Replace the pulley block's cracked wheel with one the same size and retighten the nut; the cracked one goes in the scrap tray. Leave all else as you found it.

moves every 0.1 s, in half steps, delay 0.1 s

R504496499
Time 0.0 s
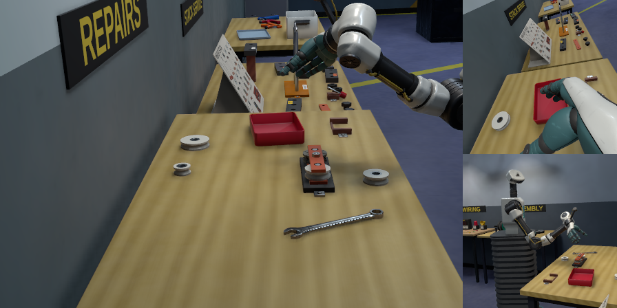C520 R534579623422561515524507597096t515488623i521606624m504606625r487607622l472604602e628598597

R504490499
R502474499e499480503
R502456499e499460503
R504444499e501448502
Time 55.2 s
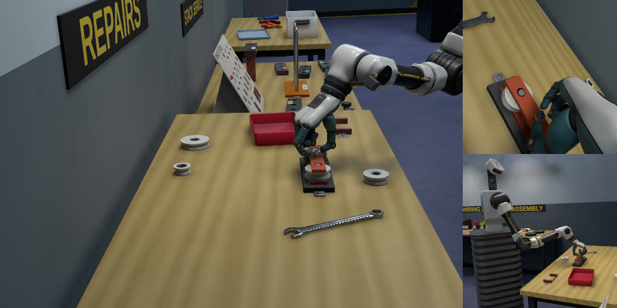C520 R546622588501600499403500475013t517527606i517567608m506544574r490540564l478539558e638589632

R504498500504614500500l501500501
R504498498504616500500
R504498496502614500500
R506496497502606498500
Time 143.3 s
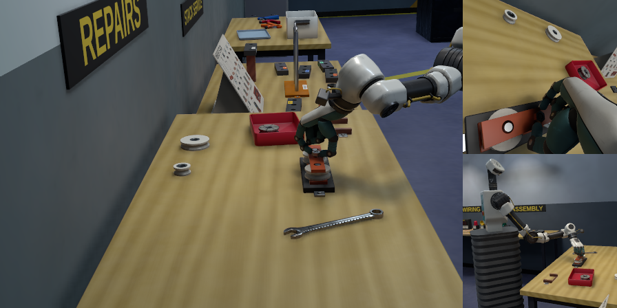C520 R546622588501600500425500566014t517526606i518566608m506544566r490542558l478541553e634582613

R498496500500384500500m500500505
R498496498498386500500t500501500m500500504r500500504l500500502
R500496498498388500500m500500503
R500496498498386500500r500500502
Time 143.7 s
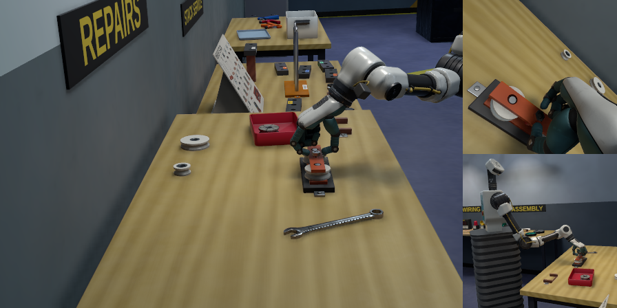C520 R546622588501600501400501491013t517527607i517567608m506544573r490540564l478540557e638589630

R500496496498388500500l500500501
R500496496498390500500l500500501
R500496496498394500500
R502496496498396498500
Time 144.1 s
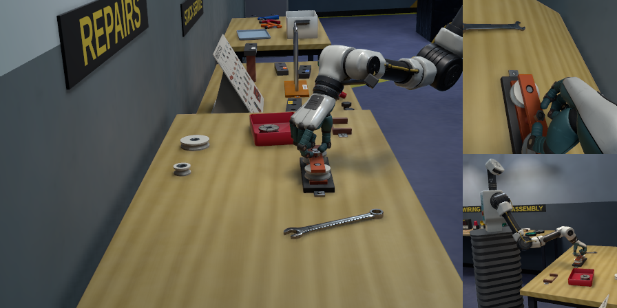C520 R546622587500600501436501423013t517527606i517567608m506544574r490540566l478540558e628585645

R502496496498396498500
R502496496498394498500l501499501
R502496496498404498500
R502496496500422498500
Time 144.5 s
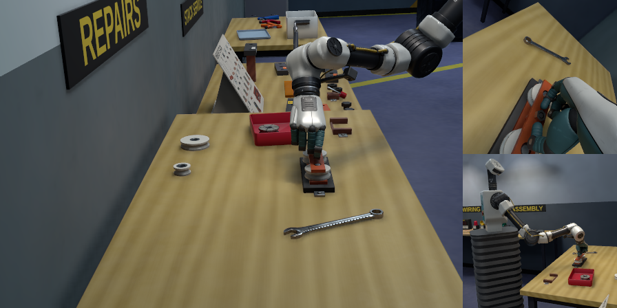C520 R546623587500600501505501400013t517527606i517567608m506544574r490540566l478539559e614575642

R504496498500446500500
R506496499500474500500
R506496503500492500500
hold
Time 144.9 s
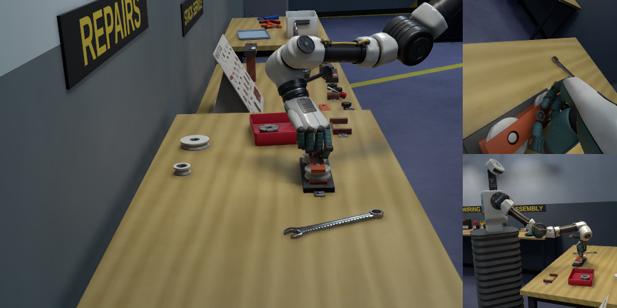C520 R546623586500600500544500410013t517527606i517567608m506544574r490540566l479539560e607566631

hold
Rt500505500i500495500
R502496498500502500500
R502496498500504500500
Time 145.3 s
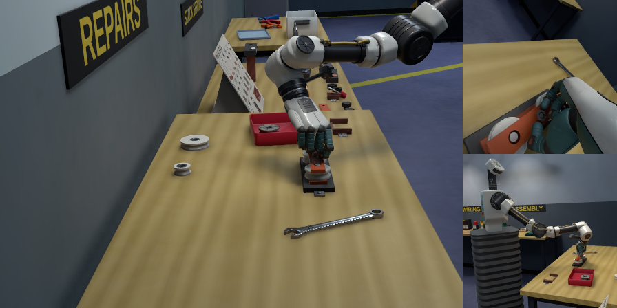C520 R546623587500600500544500410012t517528607i517566608m506544574r490540566l479539560e607566631

R502494500500506500500i501495500
R504494500500514500500t500497500i501495500
R504496500500528502500i500497500
R502498502502558502500t500502498i500498498m500500499l500500499
